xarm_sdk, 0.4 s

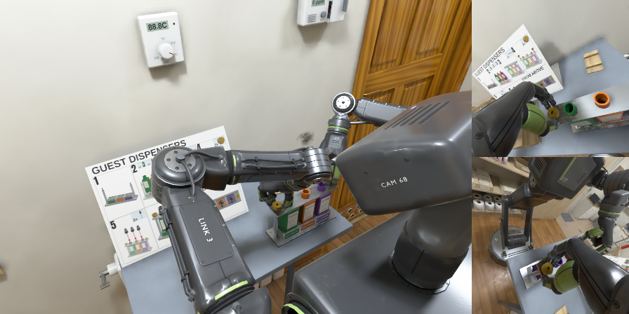R 407 -276 1046, 0 2 -100, -60 80 2, 24, tips 15 27 124, 24 66 125, 6 65 125, -10 40 66, -21 39 60. L 404 -68 1046, 0 0 -100, -96 -27 0, 25, tips 15 -26 125, 24 -67 125, 7 -66 125, -10 -40 66, -21 -39 60. Base. Camera -63 295 1625, 73 -37 -58, -48 -87 -4
right.set_servo_cartesian([406.6, -275.7, 1046.2, 179.0, 0.7, -143.2])
right.set_gripper_position(210)
right.move_thumb(14.8, 26.6, 124.0)
right.move_index(24.0, 65.7, 125.5)
right.move_middle(6.2, 65.0, 124.5)
right.move_ring(-9.5, 40.4, 65.5)
right.move_little(-21.2, 39.1, 59.6)
left.set_servo_cartesian([404.5, -68.4, 1045.6, -179.9, 0.1, -74.5])
left.set_gripper_position(221)
left.move_thumb(14.9, -26.5, 124.6)
left.move_index(24.0, -66.7, 125.2)
left.move_middle(6.7, -66.2, 125.2)
left.move_ring(-9.8, -40.3, 65.8)
left.move_little(-21.0, -38.6, 59.5)
base.move(0.0, 0.0, 0.0)

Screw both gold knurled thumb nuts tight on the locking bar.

right.set_servo_cartesian([404.1, -276.1, 1042.4, 179.6, -0.1, -168.0])
right.set_gripper_position(168)
right.move_thumb(14.7, 31.6, 124.3)
right.move_index(24.1, 62.7, 125.6)
right.move_middle(6.2, 68.0, 125.5)
right.move_ring(-9.5, 40.5, 65.7)
right.move_little(-21.1, 39.1, 60.0)
left.set_servo_cartesian([402.7, -67.9, 1043.0, -180.2, 0.5, -98.2])
left.set_gripper_position(40)
left.move_thumb(16.0, -38.6, 121.7)
left.move_index(23.1, -61.5, 124.3)
left.move_middle(5.7, -60.8, 123.3)
left.move_ring(-9.8, -40.3, 63.7)
left.move_little(-21.0, -39.6, 57.5)
base.move(-0.1, 0.0, 0.0)
